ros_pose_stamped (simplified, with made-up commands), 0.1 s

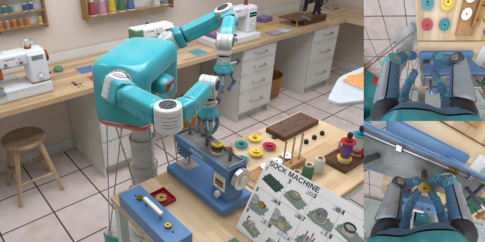R 371 -151 275, 0 0 -100, 55 -83 0, 20, tips 0 -17 123, 17 0 123, 0 17 123, -16 0 123. L 367 107 363, 0 0 -100, 98 19 1, 41, tips 0 27 123, 28 0 124, 0 -27 123, -28 0 123. Base. Camera 702 -1425 1058, -29 83 -49, 95 33 0
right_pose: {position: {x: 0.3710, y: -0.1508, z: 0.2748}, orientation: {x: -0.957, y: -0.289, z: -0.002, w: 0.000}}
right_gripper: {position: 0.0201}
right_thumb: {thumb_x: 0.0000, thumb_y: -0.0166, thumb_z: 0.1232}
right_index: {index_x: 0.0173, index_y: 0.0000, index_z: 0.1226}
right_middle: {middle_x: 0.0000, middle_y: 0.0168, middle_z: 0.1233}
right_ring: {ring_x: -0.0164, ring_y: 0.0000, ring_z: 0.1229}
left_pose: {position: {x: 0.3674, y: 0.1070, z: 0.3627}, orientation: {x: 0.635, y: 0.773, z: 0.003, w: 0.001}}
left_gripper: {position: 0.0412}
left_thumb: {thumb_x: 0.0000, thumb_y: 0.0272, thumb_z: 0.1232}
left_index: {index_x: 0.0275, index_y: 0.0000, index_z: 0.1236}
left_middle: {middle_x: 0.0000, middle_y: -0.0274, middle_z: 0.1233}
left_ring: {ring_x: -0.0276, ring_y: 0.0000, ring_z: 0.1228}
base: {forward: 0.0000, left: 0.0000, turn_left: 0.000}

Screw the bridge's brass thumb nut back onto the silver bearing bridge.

right_pose: {position: {x: 0.3712, y: -0.1512, z: 0.2754}, orientation: {x: -0.999, y: -0.049, z: -0.002, w: 0.000}}
right_gripper: {position: 0.0048}
right_thumb: {thumb_x: 0.0000, thumb_y: -0.0062, thumb_z: 0.1181}
right_index: {index_x: 0.0041, index_y: 0.0000, index_z: 0.1167}
right_middle: {middle_x: 0.0000, middle_y: 0.0019, middle_z: 0.1163}
right_ring: {ring_x: -0.0022, ring_y: 0.0000, ring_z: 0.1158}
left_pose: {position: {x: 0.3672, y: 0.1069, z: 0.3624}, orientation: {x: 0.635, y: 0.773, z: 0.003, w: 0.001}}
left_thumb: {thumb_x: 0.0000, thumb_y: 0.0281, thumb_z: 0.1232}
left_index: {index_x: 0.0277, index_y: 0.0000, index_z: 0.1235}
left_middle: {middle_x: 0.0000, middle_y: -0.0273, middle_z: 0.1232}
left_ring: {ring_x: -0.0277, ring_y: 0.0000, ring_z: 0.1227}
base: {forward: 0.0001, left: 0.0000, turn_left: 0.000}
